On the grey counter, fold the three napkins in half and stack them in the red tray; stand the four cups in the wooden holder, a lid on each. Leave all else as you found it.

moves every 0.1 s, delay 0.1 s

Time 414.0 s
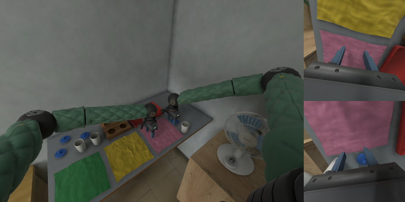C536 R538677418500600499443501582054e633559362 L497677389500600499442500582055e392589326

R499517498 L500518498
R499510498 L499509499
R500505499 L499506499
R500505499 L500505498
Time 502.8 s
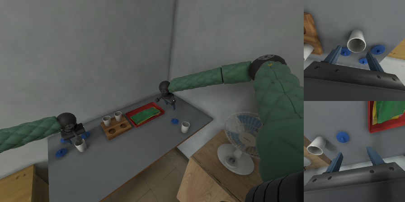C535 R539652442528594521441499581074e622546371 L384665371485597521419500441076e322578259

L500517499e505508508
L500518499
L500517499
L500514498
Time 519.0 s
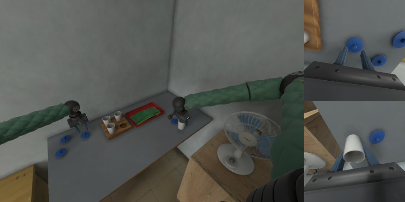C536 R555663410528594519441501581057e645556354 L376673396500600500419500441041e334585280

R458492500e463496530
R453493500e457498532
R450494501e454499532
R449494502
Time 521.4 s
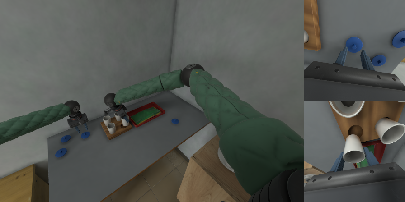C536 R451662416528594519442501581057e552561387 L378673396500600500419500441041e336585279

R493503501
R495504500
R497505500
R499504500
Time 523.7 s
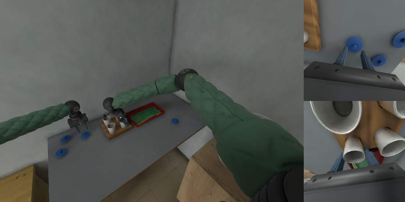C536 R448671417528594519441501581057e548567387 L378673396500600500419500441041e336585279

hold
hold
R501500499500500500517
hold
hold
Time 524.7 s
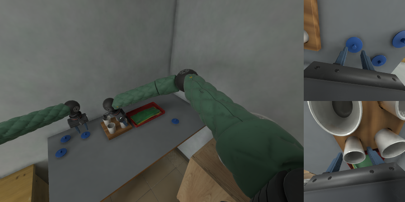C536 R448672417528594519441501581074e548567387 L378673396500600500419500441041e336585279

R499476498
R501477499
R504482500
R508489500500500501497
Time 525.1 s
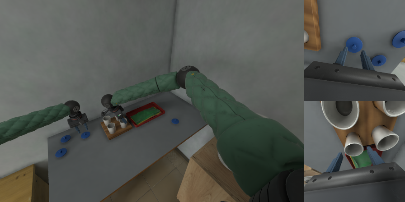C536 R448663417528594520441500581074e550562387 L378673396500600500419500441041e336585279

R517491502499500502500
R527493505498500502500
R537494507498500503500
R542494507498500503497
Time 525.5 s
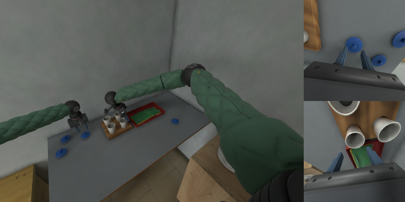C536 R456660418526595518441500581071e562560387 L378673396500600500419500441041e336585279

R547495507497500503500e539499497
R548496507497500504497
R548497508497500504500
R546498507497500504497
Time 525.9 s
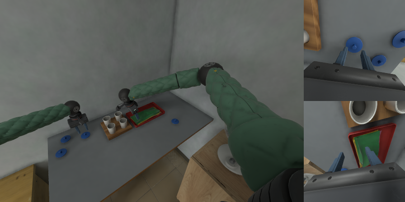C536 R476659422520597515441500581065e583559385 L377674396500600500419500441041e335585279

R544498507497500503500
R541499506498500503497
R539500504498500503500
R541501505498500503497e528502491 Le507505509
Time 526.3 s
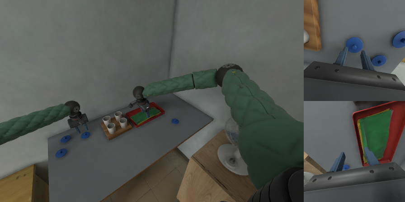C536 R494659425515598511441500581059e601559380 L377674396500600500419500441041e335585279

R541501505498500503500
R542502505497500503497
R542502504497500503500
R542503505498500503497
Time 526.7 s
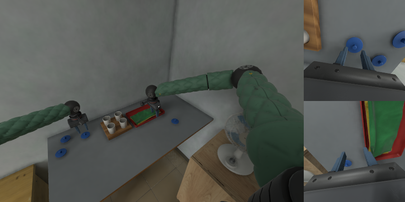C536 R512660428510599507441501581053e617559373 L377673396500600500419500441041e335585279

R541504504498500503500
R538505503498500503497
R536505503498500502500e515502491
R535505504498500502497
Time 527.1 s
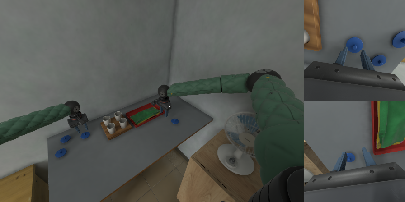C536 R529662430505600504441500581047e629561366 L377673396500600500419500441041e335585280

R530504503498500502500
R528506502498500502497
R523506502499500502500
R519507502
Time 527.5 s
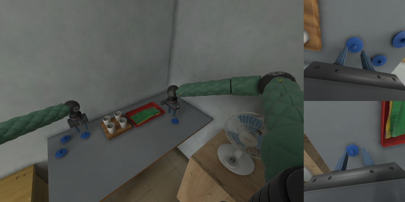C536 R542665432502600501441501581041e637562361 L377673396500600500419500441041e335585280

R515510501499500501500
R513513500499500501500
R510512500
R507509500
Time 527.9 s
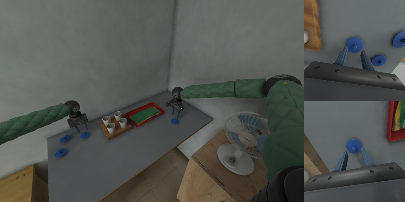C536 R549671433500600499441501581041e639564359 L377673396500600500419500441041e334585280

R504505499
hold
hold
hold
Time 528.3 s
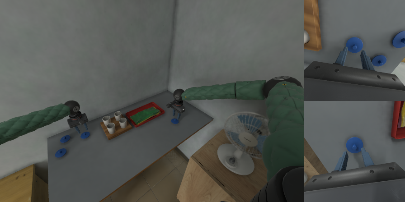C536 R550673433501600500441501581041e639564359 L377673396500600500419500441041e334585280

hold
hold
R498498498
R497498498
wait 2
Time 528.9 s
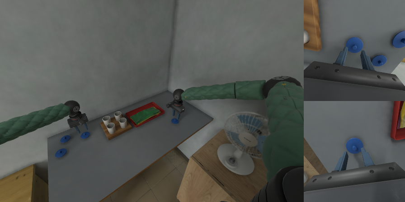C536 R550673433501600500441501581041e639564359 L377673396500600500419500441041e334585280

R500503498500500501497 L499504499500500500497
R500508498 L499509499
R499512499 L500513498
R499513499501501500497e485506511 L500514499501500500497
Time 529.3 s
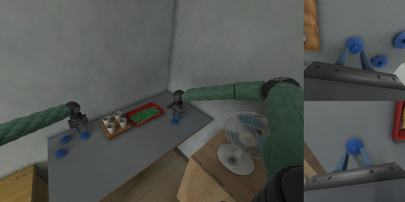C536 R550677433499600499441500581038e638566359 L376677396500600500419500441038e335587280

R500512499 L499512499
R499508499500500500497 L499508498500500500497
R499507498 L500507498
R500505498 L500506498
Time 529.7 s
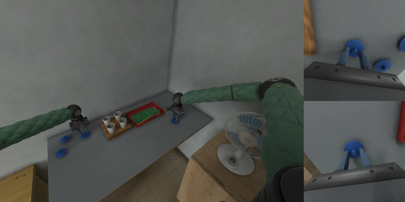C536 R550682433500600499441500581032e637567360 L377682396500600500419500441032e336589280

R500503498 L499504498e507503508
R499501498 L499502499
R499499499
R500499499501500500497 L500500498
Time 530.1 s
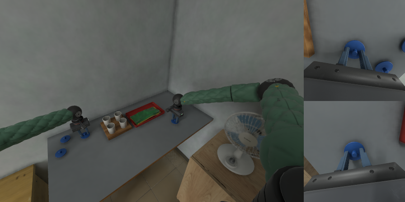C536 R550684433500600500441500581032e636568361 L376684396500600500419500441032e337589281

R500498499501500500497
R500498498500500500500
hold
hold
hold
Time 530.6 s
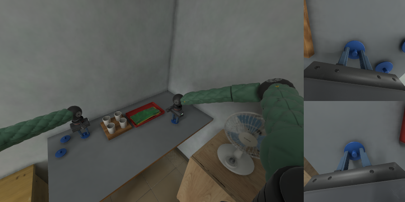C536 R550684433500600500441500581029e636568361 L377684396500600500419500441032e337589281

hold
hold
R499498499500500500494 L500499498500500500494
hold
R500498499500500500494 L499499499
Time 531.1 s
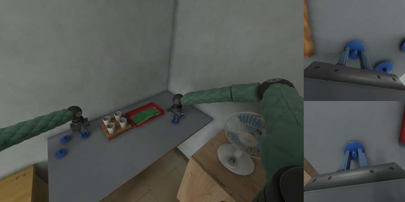C536 R550683433499600500441500581023e636568361 L377684396500600500419500441026e337589281

L499499499500500500494
R500499499500500500494
L500499499500500500494
R499499498500500500495
